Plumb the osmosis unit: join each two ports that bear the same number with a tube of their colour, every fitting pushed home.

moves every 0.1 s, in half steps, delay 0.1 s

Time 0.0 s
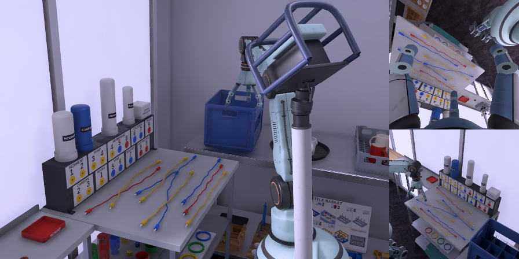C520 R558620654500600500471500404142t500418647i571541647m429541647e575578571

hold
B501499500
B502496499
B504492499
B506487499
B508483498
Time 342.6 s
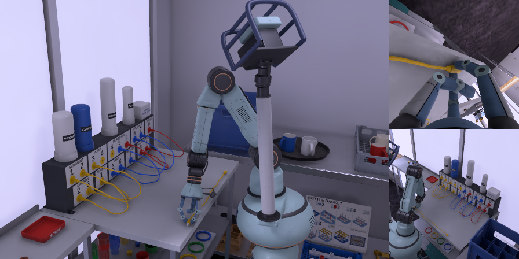C520 R500728594490588454471453417019t500528603i512501645m488504645e528589630

Ri480498490
hold
Rt500500499
Ri481499490
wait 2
R500498500
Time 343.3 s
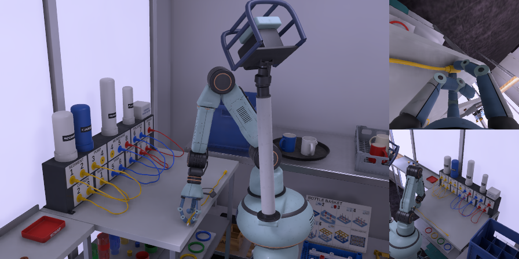C520 R500728594490588454471453417019t500528602i512501645m488503645e528589630

R500492502
R495476505500502502500
R488460512500506502500
R468444529503520504500
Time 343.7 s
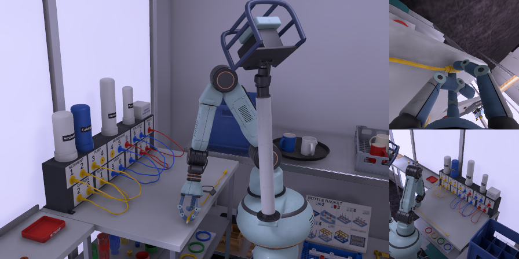C520 R499725595489588454470453417019t500528602i511500644m487502645e531587630

R446436547505534507500
R427442564509542503500
R414452574512546496500
R407454577514550496500
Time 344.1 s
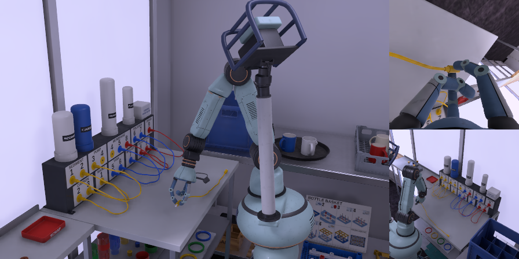C520 R486712607476590463450456425019t500528602i511500644m487502645e544581634

R409456577516550498500
R409456577519550503500
R407456577521550507500
R408456575524548509500
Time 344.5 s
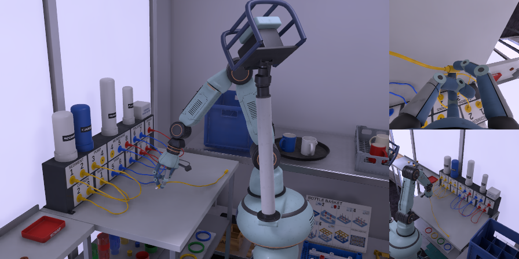C520 R465702625466593485425464444019t500528602i511500644m487502645e546580635

R410458573524546510500
R410460573523548517500
R406460575523550521500
R397466570523552521500
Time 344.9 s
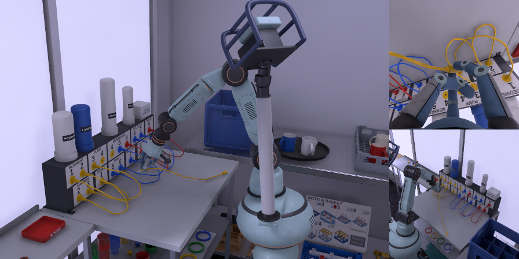C520 R446692642458590514413464467019t500528602i511500644m487502645e542582635

R390476561521552519500
R381488553520552511500
R379502545521550503500
R398526532516542500500
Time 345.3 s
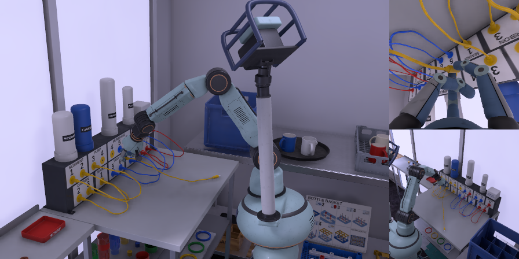C520 R421687657461581543409458496019t500528602i511500644m487502645e525591633

R424544520512530500500
R447540512508516499500
R463526508504506499500
R479512505
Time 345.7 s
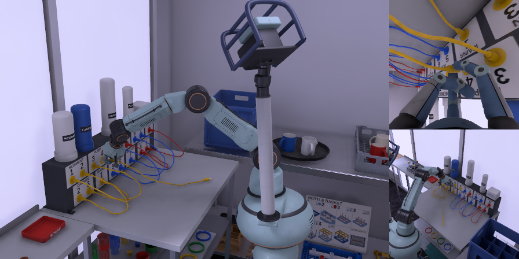C520 R406694662471578555409459511019t500528602i511500644m487502645e505609631

hold
hold
hold
R500502500
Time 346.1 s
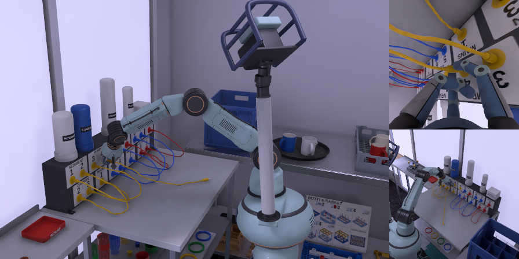C520 R405695663471578556410459511019t500528602i511500644m487502645e503612631

hold
hold
hold
R493502505501508506500
R485504510503512510500
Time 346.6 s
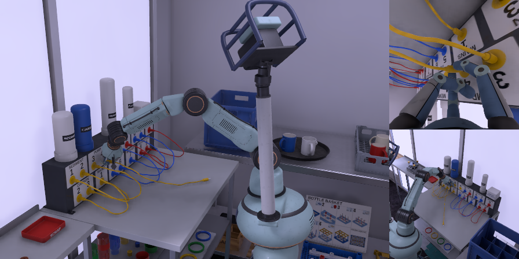C520 R404695663471578556410458511019t500528602i511500644m487502645e503612631

R486506512503508506500
R492504511
R494502511
R493500507
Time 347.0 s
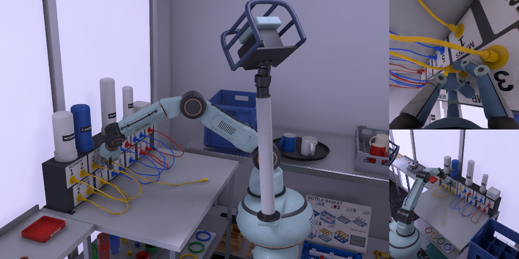C520 R402696665471576559412454515019t500528602i511500644m487502645e501616631

R492500503
R494500501
hold
hold
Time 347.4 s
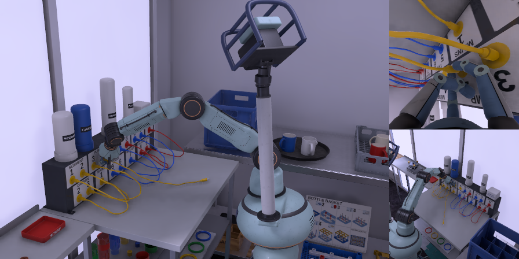C520 R401696666471576559412454515019t500528602i510499643m486501645e500617631

hold
hold
hold
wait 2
R490502503492500503500
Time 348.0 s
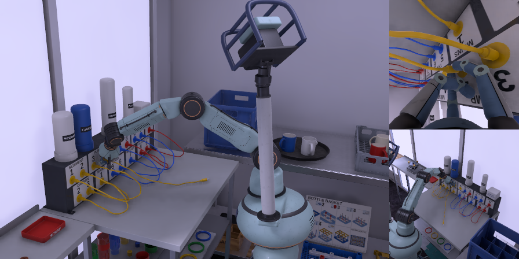C520 R401696666471576559412454515019t500528602i510499643m486501645e500617631

R483500507486500504500
R485498510477500508500
R489500510468500513500
R493502509464500514500
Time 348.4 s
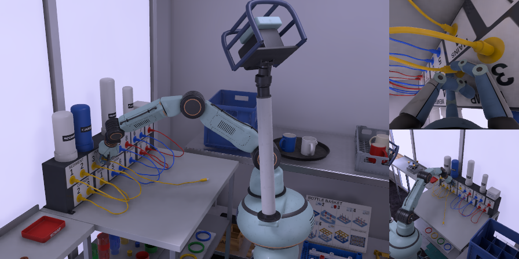C520 R399696667468581549415453522020t500528602i509495642m485497644e500616634

R495502509466498513500
R497500505479498509500
R496500503492500503500
hold
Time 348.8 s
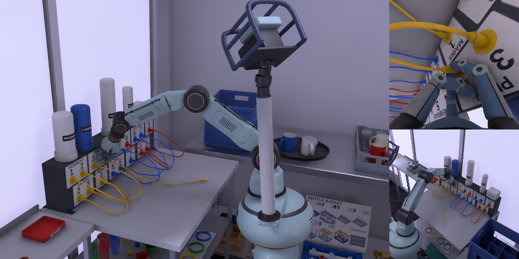C520 R399696668461586533418451530019t500528602i509495642m485498644e504611639

hold
hold
Ri511506501m490506499
Ri510506499
Rt500500501m490506498
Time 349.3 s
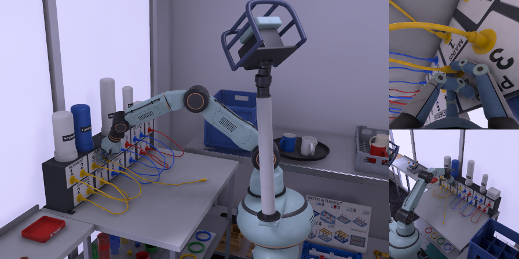C520 R398696668461586532418451531022t500528602i512497641m483500644e504611639

Rt500500499i512506500m488506500
Rt500499497i515508503m495502501
Rt500498495i517511504m498501501
Rt500500501i520515506m502499501
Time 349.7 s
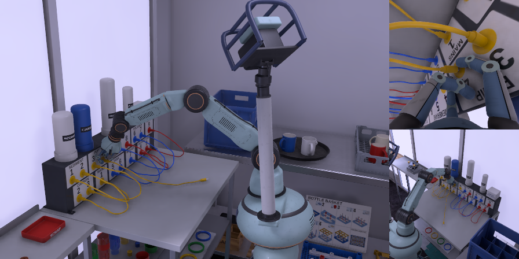C520 R398696668461586532418451531037t500528599i523500640m472506643e504611640

Rt500501504i518519506
Ri513521506
R492500499i506523505
Ri501522504
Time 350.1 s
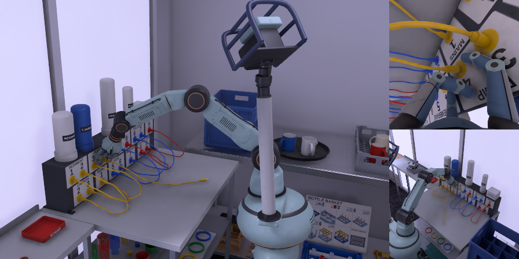C520 R399696668461586532418451530042t500528602i533504645m474505644e505611640

Ri496519503
R490500502500502502500i496513502
R500502502503500510500i498511501
R512506502507496519500
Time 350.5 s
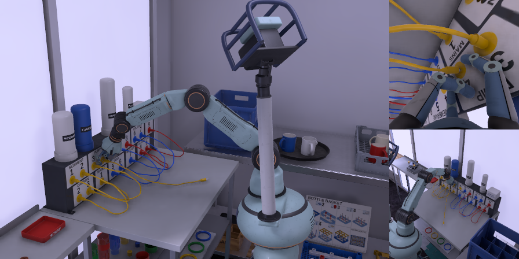C520 R399696667459585532418450528040t500528602i529506646m474505644e505611639

R522508501510492523500i499509501
R530508495510492525500
R529508491508492523500m501502501
R523506490507490517500m503505502
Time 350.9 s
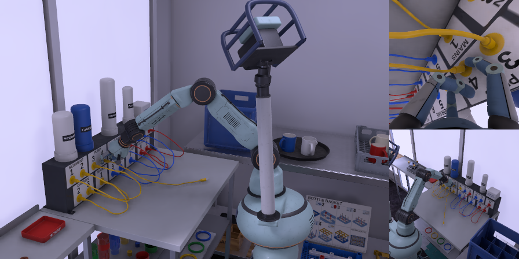C520 R404697667443574535427435519042t500528602i528516647m474505644e511603639

R511504494503494510500m503506502
Rm503505501
hold
R500500502
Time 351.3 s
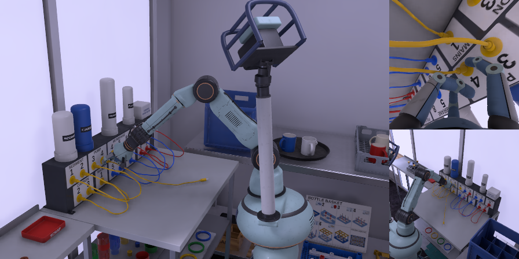C520 R406698666437570534430430515041t500528602i528516647m477511646e514601639

hold
Ri492504501m509496500
Ri490497501m514493496
Ri484490494m516492493
Ri486487493m516491491
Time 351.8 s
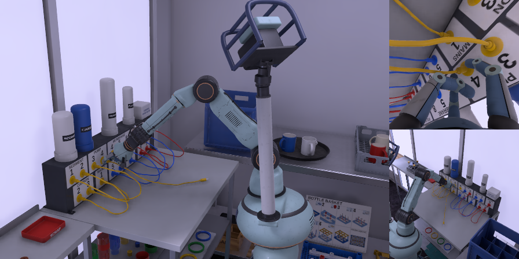C520 R406698666437570534430430515035t500528602i523519648m484509646e514601639

Ri485488492m514492491
Ri486490491m514492490
Ri485492491m515494489
Rm514496490
